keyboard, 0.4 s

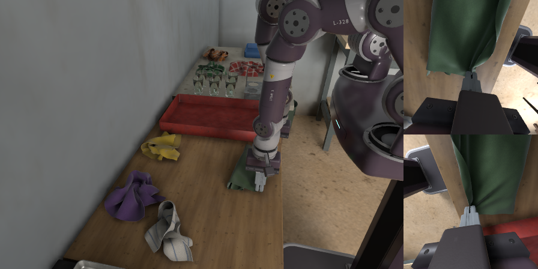R 248 617 837, -1 100 0, -96 -1 29, 2. L 169 613 646, 0 100 0, 98 0 -22, 2. Base. Camera 1419, -1 55 84, 100 2 0

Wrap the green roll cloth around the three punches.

R> f1 x1 L> d1 f2 x2
